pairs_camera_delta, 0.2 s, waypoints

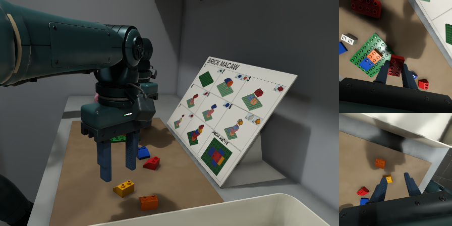R -90 97 422, -6 95 30, -66 19 -73, 44. L -94 23 714, -5 95 32, 79 23 -56, 31. Base. Camera 327, 6 -95 -31

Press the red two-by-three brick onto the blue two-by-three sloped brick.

R: position x=+0 y=+0 z=+0 | L: position x=-35 y=-10 z=+18 rotation rx=-1.3 ry=+16.9 rz=+6.2 grip=-31 | base forward=+0 left=+0 turn_left=+0.0
